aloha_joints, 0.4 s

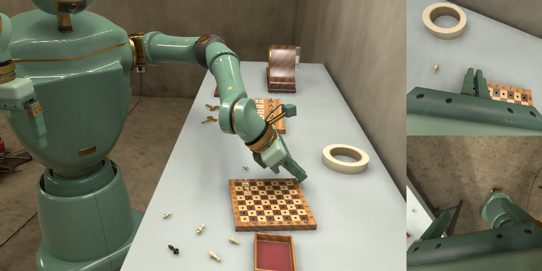R joints 139 51 -94 112 -110 125 -111, 486 -227 967, 0 0 -100, -77 -64 0, 110. L joints 121 14 -122 52 97 -90 125, 788 288 837, 42 57 -70, 81 -59 0, 6. Torso joints 133. Camera 1190 -291 1283, -71 53 -46, 60 80 -1
[2.109, 0.243, -2.138, 0.916, 1.697, -1.575, 2.185, 0.05, 2.421, 0.886, -1.632, 1.962, -1.918, 2.186, -1.932, 1.00, 0.133]

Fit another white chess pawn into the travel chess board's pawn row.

[2.135, 0.255, -2.096, 0.923, 1.773, -1.618, 2.153, 0.06, 2.422, 0.886, -1.632, 1.963, -1.918, 2.186, -1.932, 1.00, 0.133]
